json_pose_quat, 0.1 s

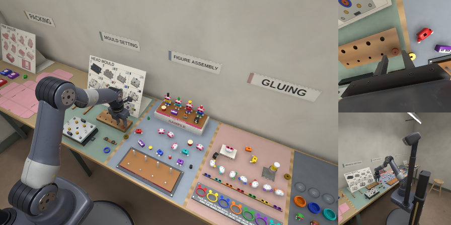R 569 28 863, -1 0 -100, -3 -100 0, 40. Base. Camera 48 -525 1736, 61 29 -74, 43 -90 0
{"arm": {"position": [0.569, 0.028, 0.863], "rotation": [0.001, -1.000, 0.015, 0.005], "gripper": 0.040}, "base": [0.000, 0.000, 0.000]}

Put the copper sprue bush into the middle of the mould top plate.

{"arm": {"position": [0.570, 0.028, 0.856], "rotation": [-0.001, -1.000, 0.015, 0.002]}}
